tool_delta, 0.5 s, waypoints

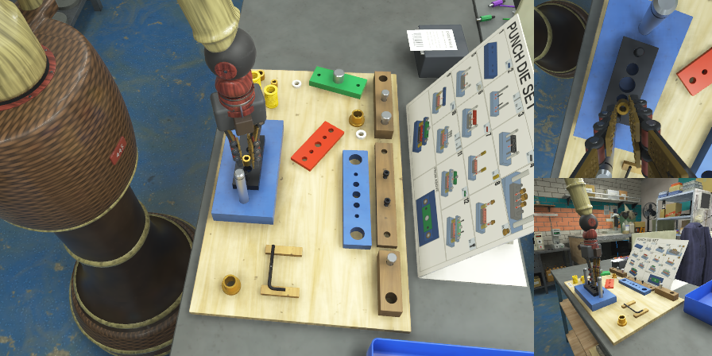R -86 795 572, 0 100 -1, 97 0 25, 16. Base. Camera 1774, -5 84 54, 100 5 0

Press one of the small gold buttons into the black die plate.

R501499509499500500491 B500500500
